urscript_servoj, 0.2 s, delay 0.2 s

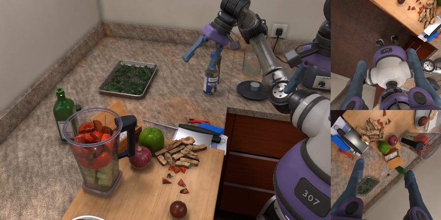R joints 48 118 1 120 -63 99 -56, 284 -452 399, 47 -13 -87, 86 -13 49, 100. L joints 161 -2 -111 62 -18 109 -117, 306 -32 509, 0 0 -100, 0 -100 0, 100. Torso joints 262. Camera 852 255 889, -42 -68 -61, -85 52 0
servoj([0.8439, 2.0560, 0.0175, 2.0885, -1.0938, 1.7202, -0.9856]) # right
rq_move(0) # right
servoj([2.8085, -0.0366, -1.9289, 1.0768, -0.3144, 1.8942, -2.0486]) # left
rq_move(0) # left
set_torso([0.262])

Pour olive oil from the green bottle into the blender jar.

servoj([0.9970, 2.0535, -0.3015, 2.0987, -1.3347, 1.5728, -0.6331]) # right
servoj([2.8079, -0.0378, -1.9291, 1.0750, -0.3149, 1.8953, -2.0491]) # left
